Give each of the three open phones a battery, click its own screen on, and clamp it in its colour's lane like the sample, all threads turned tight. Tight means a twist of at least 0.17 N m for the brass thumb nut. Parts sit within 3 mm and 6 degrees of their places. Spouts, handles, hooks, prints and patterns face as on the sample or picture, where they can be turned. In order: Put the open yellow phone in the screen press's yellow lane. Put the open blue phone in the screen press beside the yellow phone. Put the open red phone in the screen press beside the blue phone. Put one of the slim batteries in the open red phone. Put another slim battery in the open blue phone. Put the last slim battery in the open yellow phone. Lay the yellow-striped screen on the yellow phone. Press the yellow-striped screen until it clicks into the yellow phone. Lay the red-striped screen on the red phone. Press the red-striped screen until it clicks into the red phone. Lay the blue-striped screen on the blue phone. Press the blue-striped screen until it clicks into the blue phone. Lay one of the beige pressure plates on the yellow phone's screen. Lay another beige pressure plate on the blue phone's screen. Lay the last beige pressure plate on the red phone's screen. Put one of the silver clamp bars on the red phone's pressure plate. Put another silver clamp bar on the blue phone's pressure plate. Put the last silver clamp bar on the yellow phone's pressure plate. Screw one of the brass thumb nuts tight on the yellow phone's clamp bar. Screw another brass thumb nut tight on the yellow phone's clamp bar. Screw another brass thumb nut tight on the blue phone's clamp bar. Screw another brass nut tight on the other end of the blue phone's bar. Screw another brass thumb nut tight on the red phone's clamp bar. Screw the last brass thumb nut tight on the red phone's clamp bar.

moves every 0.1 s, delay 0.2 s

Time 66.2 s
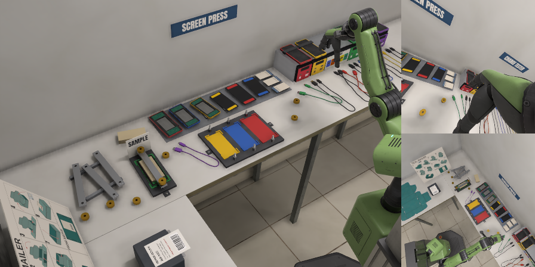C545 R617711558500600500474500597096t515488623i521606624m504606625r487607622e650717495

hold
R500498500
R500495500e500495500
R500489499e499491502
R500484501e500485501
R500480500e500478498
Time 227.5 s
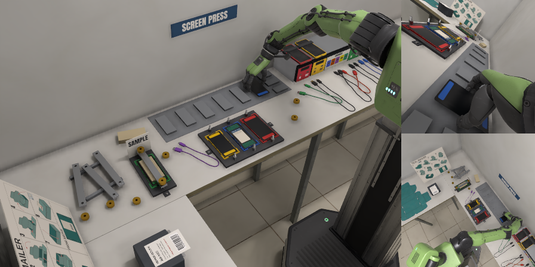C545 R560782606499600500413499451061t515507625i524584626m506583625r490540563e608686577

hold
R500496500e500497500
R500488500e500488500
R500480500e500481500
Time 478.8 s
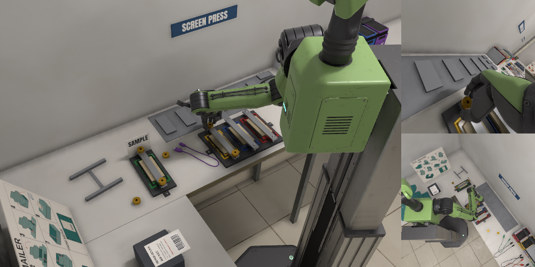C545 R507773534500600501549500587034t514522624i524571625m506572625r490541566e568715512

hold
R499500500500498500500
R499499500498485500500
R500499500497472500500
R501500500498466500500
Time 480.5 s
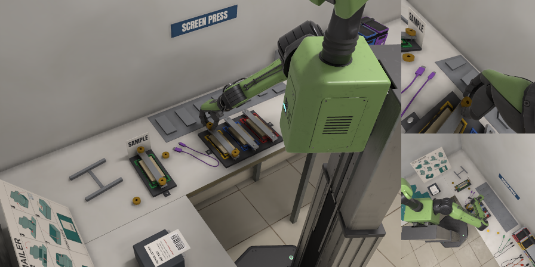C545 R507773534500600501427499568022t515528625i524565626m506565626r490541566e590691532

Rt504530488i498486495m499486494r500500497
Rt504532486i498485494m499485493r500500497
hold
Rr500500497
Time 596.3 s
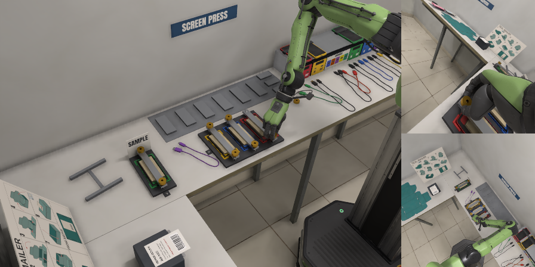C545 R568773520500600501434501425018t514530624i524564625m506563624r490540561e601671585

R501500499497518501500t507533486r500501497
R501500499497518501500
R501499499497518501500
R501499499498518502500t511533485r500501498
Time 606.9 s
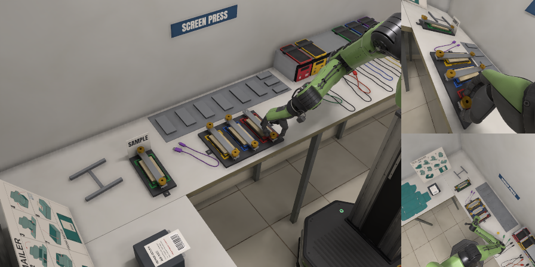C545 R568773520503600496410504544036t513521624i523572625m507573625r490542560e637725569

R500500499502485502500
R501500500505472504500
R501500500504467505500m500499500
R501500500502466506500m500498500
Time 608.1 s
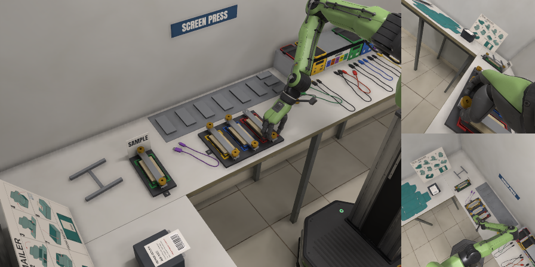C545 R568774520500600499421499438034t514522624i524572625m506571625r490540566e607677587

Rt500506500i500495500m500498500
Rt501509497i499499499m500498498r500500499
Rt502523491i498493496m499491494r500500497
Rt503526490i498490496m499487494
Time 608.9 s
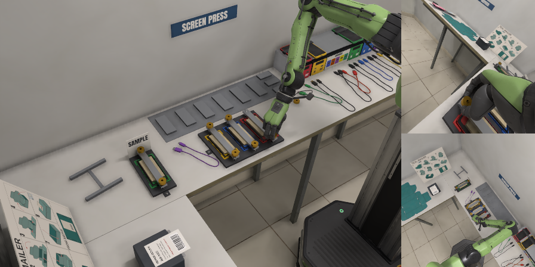C545 R568774519500600502435501424019t515530624i523563624m506564625r490541563e601672585

R500499499499509500500t502525490i498490497m499487495r500501497
R501499499496521500500t502528488i498488496m499486494
R501499499495527501500t503530487m499485493r500501497
R501499499495527501500t506533486i498486495m499481492
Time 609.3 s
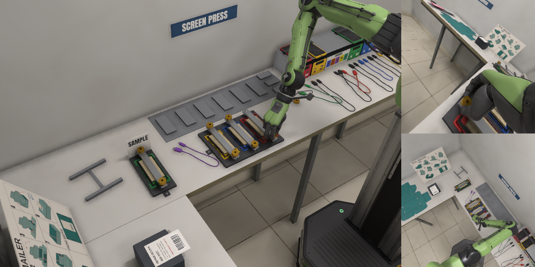C545 R568774520500600501434501425019t516530624i524563624m507564624r490541560e602673586

R500499499497518501500m498479491r500501498
Rt511532487
hold
Rt513532486i497488496m499478490
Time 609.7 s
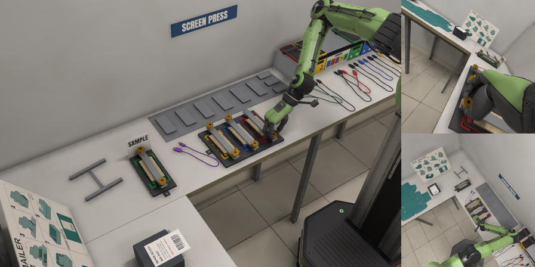C545 R568773519498600495411496455017t508531623i524561624m508566626r490542556e616685589

R500499499500501500500
R500499499500509501500t513533485i497487495m499480490
R501499498501519503500
R501499498503524503500t514533485
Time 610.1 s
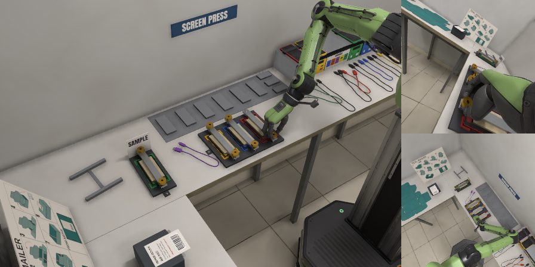C545 R568773519498600495410496457017t510531623i525561624m507565625r490543556e616685589

R499500498504526501500
R498500498503526498500t516532486i496486495
R498499499500526496500
R497499500498525496500t518533485
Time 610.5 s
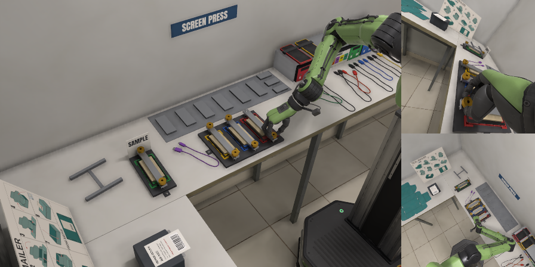C545 R568773519494600499402494482016t509532623i526561624m505564625r490543556e633706584

R498500501497525496500t516529489i496489496m501482492r500501500
R499500502498517497500t508513497i498497499m500492497
R499500504500508498500t494499499i501503500m500499500r500499500
Rt487492501i502505501m499501500r500499500
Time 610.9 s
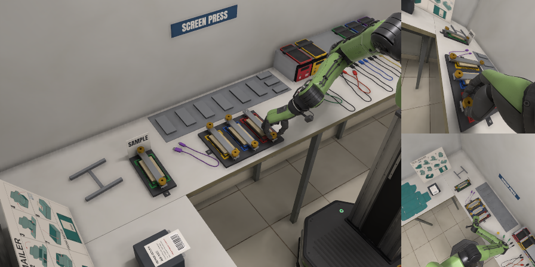C545 R568773518500600498403500523014t514532623i525557624m505566625r490543556e637721573

R502501505t490492500i502506501m500503500
R502501505t490496499i501505501m499504500
Rt499493500i500509501m500507500r500499504
Rt502494501i499509501m501504500r500499505
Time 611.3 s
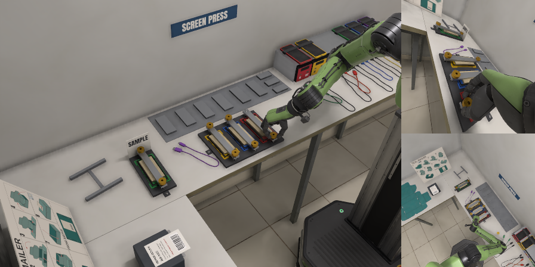C545 R568773518501600498405502530020t514529624i525560624m505567626r490542556e637722571

R500500500t505496501i498507500m502501500r500499505
R500500501500500500500i498503500r500499506
Rt503500500i499500500r500499505
hold
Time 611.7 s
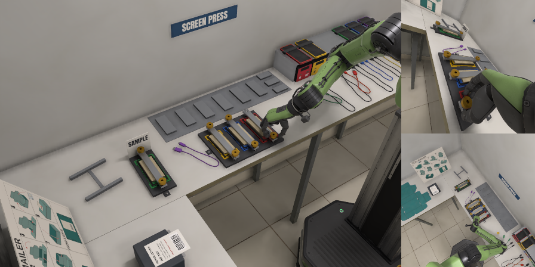C545 R568773519501600498405502530035t512522624i525571625m505572626r490541560e637722572

Rr500500502
hold
hold
R500498500
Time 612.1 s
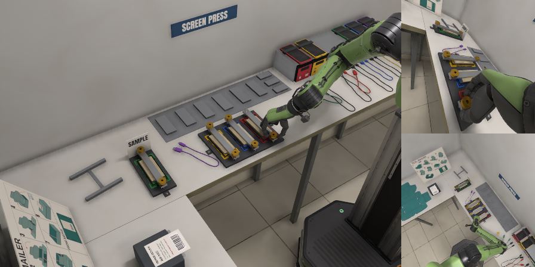C545 R568774519501600499405502530034t515522624i524571625m506571626r490540565e637721572

R500494500e500494500
R500488500e500487500
R500481500e500481500
R501476500e499478501
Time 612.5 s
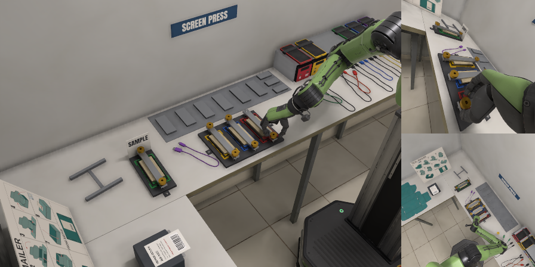C545 R568772519501600499405502530034t515522624i524571625m506571626r490540566e637720572

R500472500e498475502
R500473500e498476502
R500476500e499477501
R500477500e499478501
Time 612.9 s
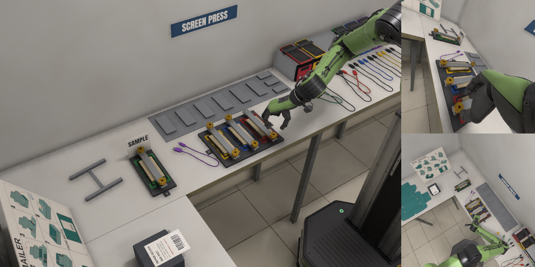C545 R568762519501600499405501530034t515522624i524571625m506571626r490540566e636711573

R499478500e499478500
R499477500e499478500
R500478500e500478500
R500479500e500478501
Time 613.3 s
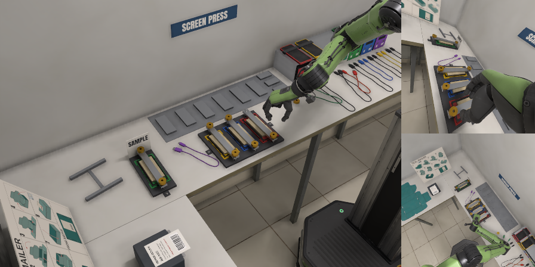C545 R568750519501600499405501530034t515522624i524571625m506571626r490540566e636701573

R500482500e501479500
R500488500e502484499
R500495500
R500499500
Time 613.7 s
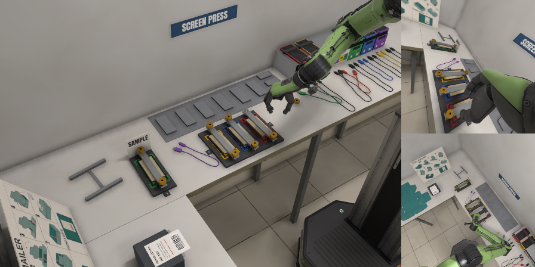C545 R568742519501600498405502530034t515522624i524571625m506571626r490540566e637691572

hold
hold
hold
R503504507500503499500t500499501i500502500m500502500
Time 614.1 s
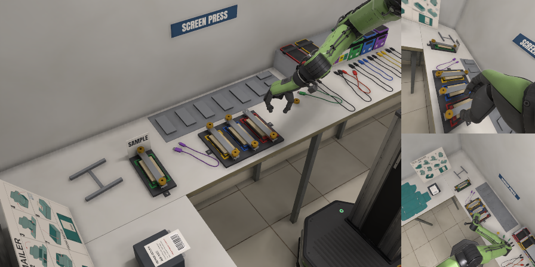C545 R568741519501600498405502530034t515522624i524571625m506571626r490540566e637689572

R506509516500508499500
R510514525500512498500
R513518531500516498500
R515520534500518498500
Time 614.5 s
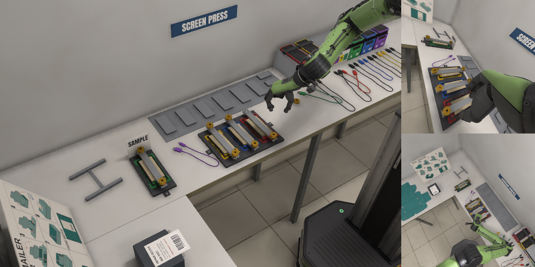C545 R569743523502600498407503536037t514521625i524573625m506573626r490540566e637687574

R516520534501518498500
R516519534501517499500
R517519534501517500500
R518519535501518500500
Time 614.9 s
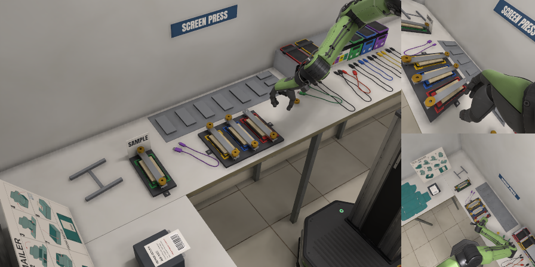C545 R577753539505600497421505561037t514521625i524573625m506573626r490540566e640681579

R519520535501518500500
R520520535502517500500
R521519535502517501500
R522519535502517502500
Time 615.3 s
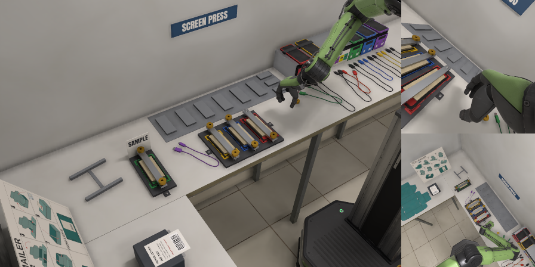C545 R584761552504600497437505578037t514521625i524573625m506573626r490540566e643677582

R523519535502517502500
R524519535502518502500
R524518535502517502500
R520514527502513502500
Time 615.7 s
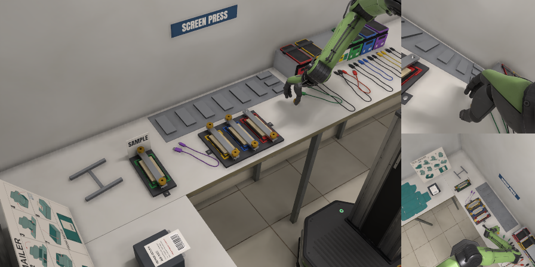C545 R594770568502600499460502591037t514521625i524573625m506573626r490540566e648676583

R514510519502510502500
R507505510501505501500
R502501503
hold
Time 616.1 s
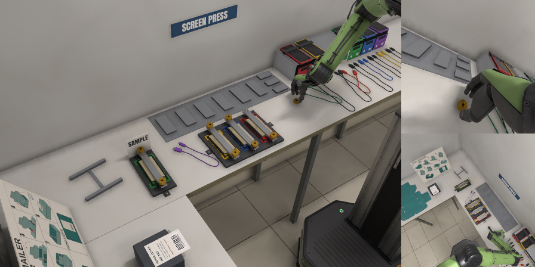C545 R603777581498600502481498598037t514521625i524573625m506573626r490540566e652676583

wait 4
R500499499
hold
hold
R500500500
hold
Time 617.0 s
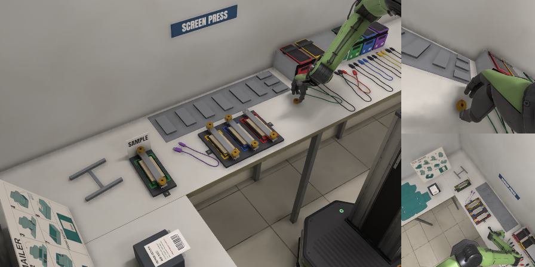C545 R603776581498600502481498598037t514521625i524573625m506573626r490540566e652676583

R500503499
R499507499500501499500
R499509499
R499508499499500499500
R500506499
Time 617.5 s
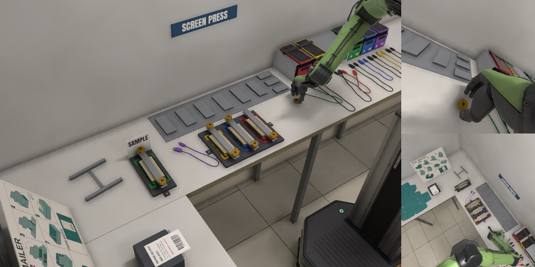C545 R603778581499600502481498598037t514521625i524573625m506573626r490540566e652678582

R500505500
R500504500
R500503500500500500500
R500502500
